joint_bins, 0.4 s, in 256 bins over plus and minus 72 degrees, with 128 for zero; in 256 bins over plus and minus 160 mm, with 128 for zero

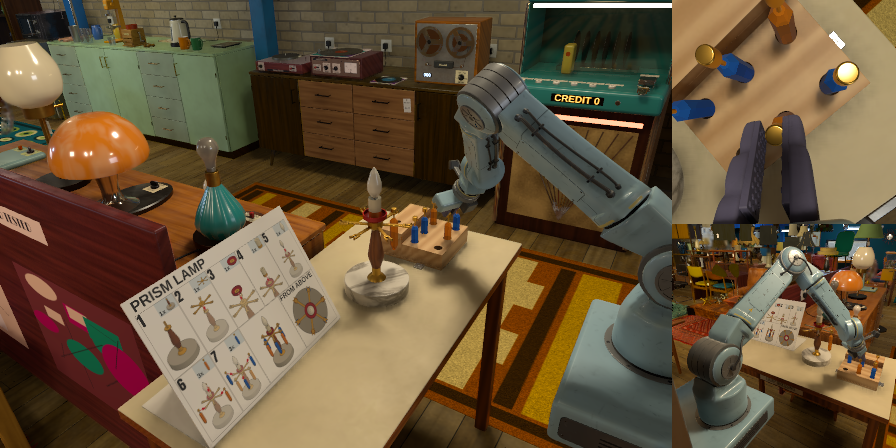R joints 1 53 -43 109 104 34 76, 574 -311 134, 48 -29 -82, -51 -86 0, 13. Torso joints 525. Camera 114 850 760, 52 -71 -47, -82 -56 -6

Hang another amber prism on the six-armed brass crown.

128 120 129 128 114 124 140 0 128
